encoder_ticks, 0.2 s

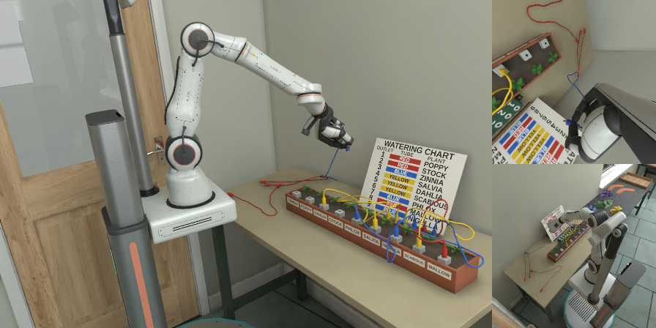R joints 14 9 119 -113 -33 19, 670 -83 1074, 70 -36 -61, 11 91 -40, 0, tips 25 53 155, 26 81 156, 9 64 90, -14 61 80, -31 59 73. Torso joints 589. Base. Camera -261 -1296 1558, 36 87 -33, 90 -41 -10
2208,2148,3398,761,1675,2260,0,25,53,155,26,81,156,9,64,90,-14,61,80,-31,59,73,589,0,0,2048

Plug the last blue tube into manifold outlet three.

2245,2103,3453,993,1723,2083,0,27,71,145,30,63,145,9,64,90,-14,60,81,-30,59,73,589,0,0,2048
